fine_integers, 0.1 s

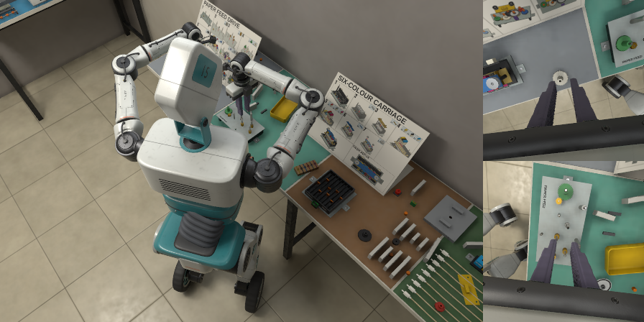R 450 -35 925, 1 1 -100, 84 -55 1, 27. L 563 200 933, -1 0 -100, -69 -73 1, 27. Base. Camera -596 -405 2150, 53 20 -82, 28 -96 -6
44978,-3511,92460,-27631,-14893,-286,2654,56282,19972,93282,29168,-11570,-149,2686,0,0,0

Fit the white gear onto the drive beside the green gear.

42390,-8247,92361,-27645,-14883,-102,2654,58241,16929,90882,29160,-11718,-23,2686,-2,5,-2
